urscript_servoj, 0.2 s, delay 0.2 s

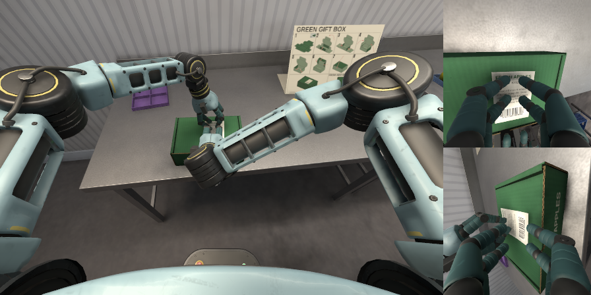R joints 101 6 -115 115 -138 87 122, 466 26 127, 79 -3 -62, -62 2 -79, 29, tips 19 -23 131, 19 23 131, -19 22 131, -19 -22 131. L joints 97 16 -108 66 -67 67 -44, 568 29 108, 1 -26 -97, 4 -97 26, 12, tips 19 10 131, 19 -19 134, -19 -18 134, -19 10 131. Torso joints 670. Base. Head 0 54. Camera 127 0 560, 58 0 -81, 0 -100 0
servoj([1.7648, 0.0975, -2.0093, 2.0080, -2.4080, 1.5253, 2.1303]) # right
rq_move(188) # right
set_thumb([0.019, -0.023, 0.131]) # right
set_index([0.019, 0.023, 0.131]) # right
set_middle([-0.019, 0.022, 0.131]) # right
set_ring([-0.019, -0.022, 0.131]) # right
servoj([1.6853, 0.2860, -1.8850, 1.1542, -1.1719, 1.1620, -0.7603]) # left
rq_move(227) # left
set_thumb([0.019, 0.010, 0.131]) # left
set_index([0.019, -0.019, 0.134]) # left
set_middle([-0.019, -0.018, 0.134]) # left
set_ring([-0.019, 0.010, 0.131]) # left
set_torso([0.670])
set_base([0.000, 0.000, 0.0000])
set_head([0.0019, 0.9434])

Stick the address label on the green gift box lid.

servoj([1.8492, 0.2820, -1.9933, 2.2733, -2.3921, 1.5917, 2.1530]) # right
rq_move(155) # right
set_thumb([0.019, -0.031, 0.131]) # right
set_index([0.019, 0.031, 0.131]) # right
set_middle([-0.019, 0.031, 0.131]) # right
set_ring([-0.019, -0.031, 0.132]) # right
servoj([1.7543, 0.3731, -1.8943, 1.4162, -1.2078, 1.1240, -0.5897]) # left
rq_move(241) # left
set_index([0.019, -0.012, 0.132]) # left
set_middle([-0.019, -0.011, 0.132]) # left
set_base([0.000, 0.000, 0.0001])
